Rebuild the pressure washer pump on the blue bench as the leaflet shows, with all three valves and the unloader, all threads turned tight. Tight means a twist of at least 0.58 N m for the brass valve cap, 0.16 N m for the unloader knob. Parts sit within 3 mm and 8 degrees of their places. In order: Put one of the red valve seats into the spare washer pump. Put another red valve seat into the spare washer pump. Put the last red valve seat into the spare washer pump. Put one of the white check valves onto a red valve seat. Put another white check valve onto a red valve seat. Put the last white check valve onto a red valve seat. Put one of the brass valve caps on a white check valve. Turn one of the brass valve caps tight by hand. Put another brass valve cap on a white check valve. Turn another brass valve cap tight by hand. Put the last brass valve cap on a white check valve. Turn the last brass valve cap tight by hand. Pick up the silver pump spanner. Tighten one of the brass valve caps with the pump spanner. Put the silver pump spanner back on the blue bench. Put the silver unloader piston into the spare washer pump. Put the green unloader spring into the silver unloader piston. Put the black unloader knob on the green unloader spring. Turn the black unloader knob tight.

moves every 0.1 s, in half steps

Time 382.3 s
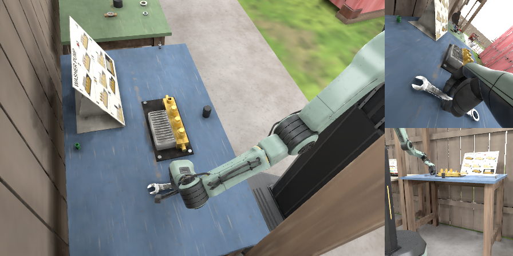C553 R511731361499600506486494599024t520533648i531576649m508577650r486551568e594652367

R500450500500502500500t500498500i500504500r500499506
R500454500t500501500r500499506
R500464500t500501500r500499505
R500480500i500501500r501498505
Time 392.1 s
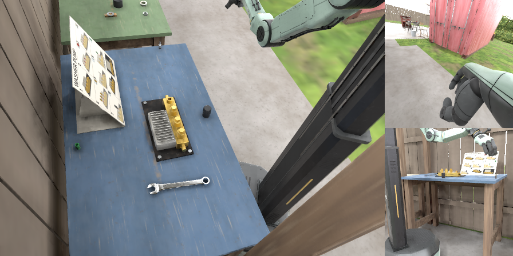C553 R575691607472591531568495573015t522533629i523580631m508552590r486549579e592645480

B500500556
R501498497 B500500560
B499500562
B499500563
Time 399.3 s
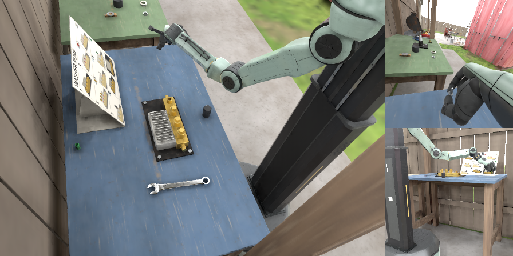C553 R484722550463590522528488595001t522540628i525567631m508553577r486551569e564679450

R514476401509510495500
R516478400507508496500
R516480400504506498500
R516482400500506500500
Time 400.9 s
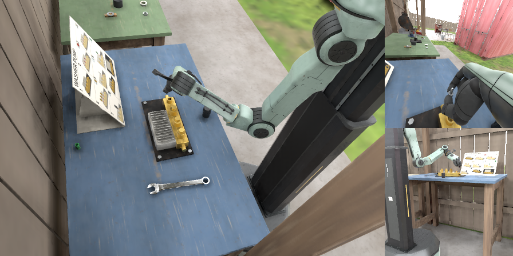C553 R498711463464590523540493591002t522540628i525567631m508554575r486552567e589697411

R507522450
R503528476497500499500
R502524495
R500512500
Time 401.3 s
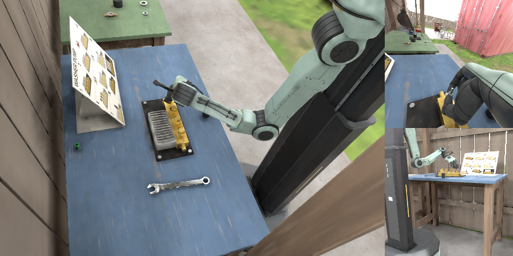C553 R499716456464591522541494591002t522540628i525567631m508554575r486552567e592698410

hold
hold
hold
hold
R499502503498500501500
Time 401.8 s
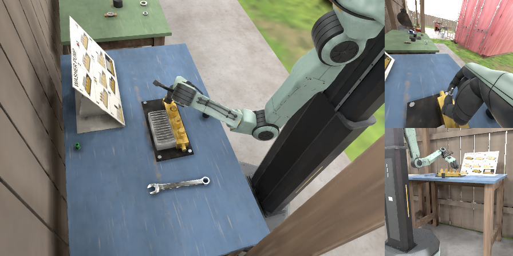C553 R499717456464591522540494591002t522540628i525567631m508554575r486552567e592698410

R499506503
R501510502
R500512500
R500514500
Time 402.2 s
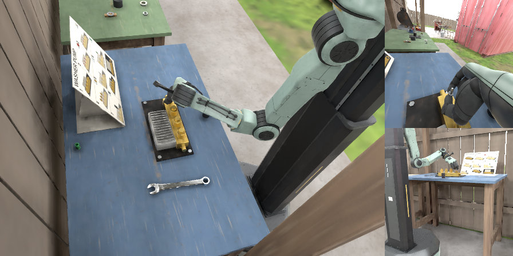C553 R499719456464591521540495591002t522540628i525567631m508554575r486552567e592698410

R500514500
R500512500
R500508500
hold
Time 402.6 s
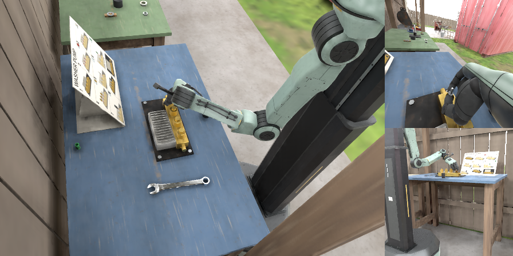C553 R499721456464591521540495591002t522540628i525567631m508554575r486552567e593698410

hold
Rt501503499i501497498
Rt499500500i500499500
Rt500499500i500501500
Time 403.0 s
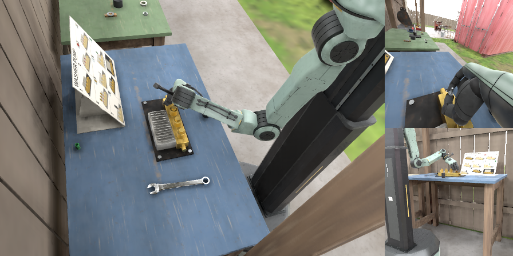C553 R499721457464591521540495591002t522539628i525568631m508554575r486552567e593698410

hold
Rt500498500i500501499
R500502500500498500500t500498500i500501499
Rt500494501i499505500m500500501r500500501
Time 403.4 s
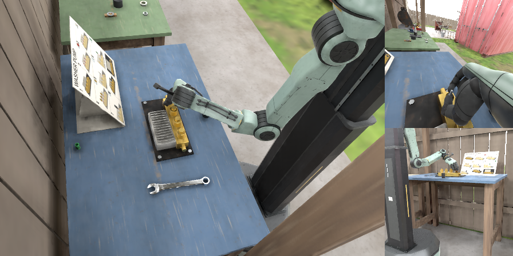C553 R499721457463591521540495592005t522538627i524570630m508554575r486552567e593698410

R500498500t500491502i499509500m500499506r500498506
R500490500t500491502m500498509r500497508
R497480499m500498509r500497508
R490466499501498497500t500501500m500500507r500499506
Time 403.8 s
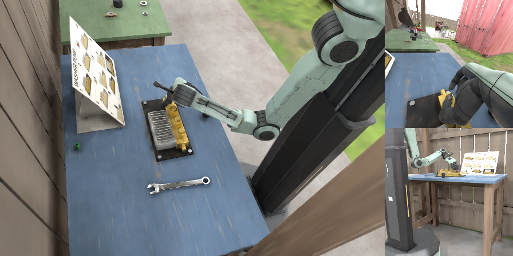C553 R499718456464591521539495592017t522529629i523578630m508551585r487548576e593698410

R477458496503492496500i500502500m500501505r500500504
R451466495505482497500t500503499r500500503
R431480495508472493500
R418488492510466492500m500500501
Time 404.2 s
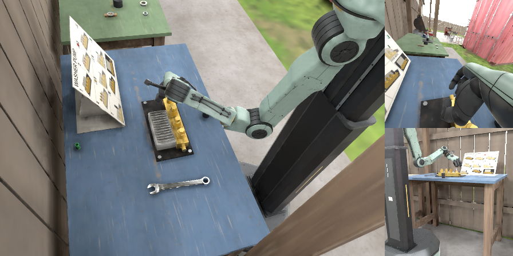C553 R487712455465592519524489597015t522532629i523580630m508552589r487548580e585696410

R416492492511464494500
R416496492510464497500
R417498491511464499500
R420498491511464499500
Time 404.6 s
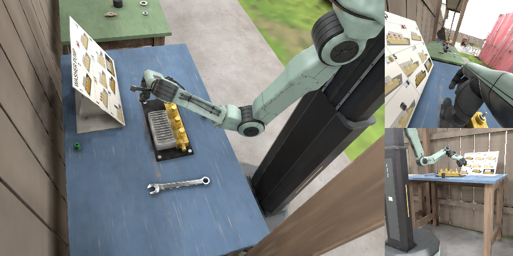C553 R471711454464592517500482598015t522532628i523580630m508552589r487548580e577694410

R424498490511464499500
R431498486512464500500
R440496483512464500500
R450494480511464499500
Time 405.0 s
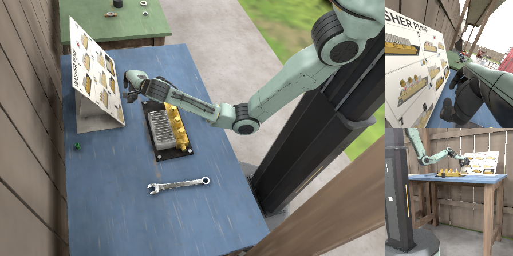C553 R454710450461591514470473592015t522532628i523580630m508552590r487548580e572692411

R458492477511462499500
R468490474512462500500
R477488471512464500500
R488486466511464499500
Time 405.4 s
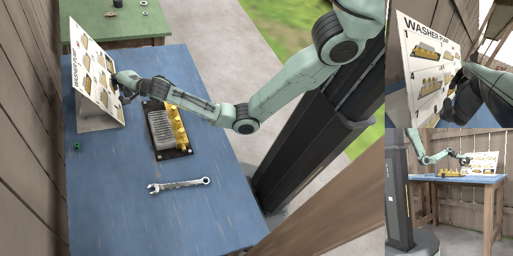C553 R447708444459591511446466577015t522532628i523580630m508552590r487548580e572692411

R498484462511464499500
R507480459511464499500
R515478457510464497500
R523478455510464497500
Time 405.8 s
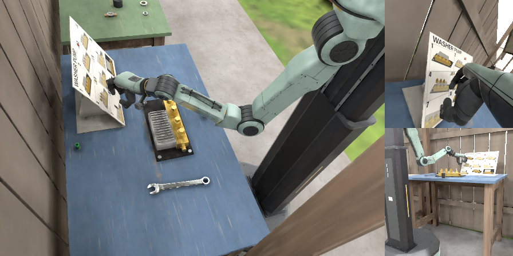C553 R449703434459591508427462557015t522532628i523580630m508552590r487548580e577694411

R527480453510464497500
R522484453511464496500
R514488456511464496500
R506492458511464494500
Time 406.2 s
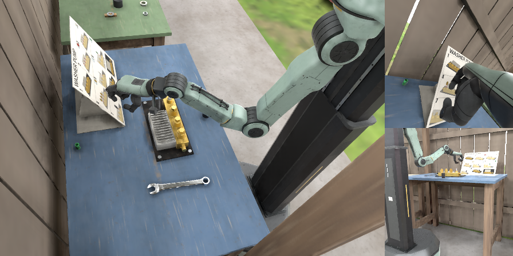C553 R453700425460591506415460535015t522532628i523580630m508552590r487548580e582696411

R498496460511464492500
R490500462511466492500
R487506464511466492500
R481508465514466492500
